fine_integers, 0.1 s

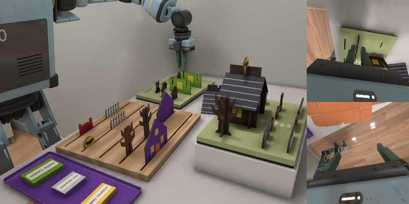R 310 -507 1057, 0 0 -100, 0 -100 0, 110. L 294 644 886, 0 -1 -100, 100 3 0, 18. Base. Camera 1026 -334 1235, -63 67 -40, 74 67 -5
31012,-50674,105741,31410,2,5,11000,29378,64426,88623,21804,22517,-118,1793,0,0,0

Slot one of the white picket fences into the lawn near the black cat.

31026,-50682,105715,31414,5,0,11000,30236,60641,91409,24286,19826,-124,1992,2,11,0
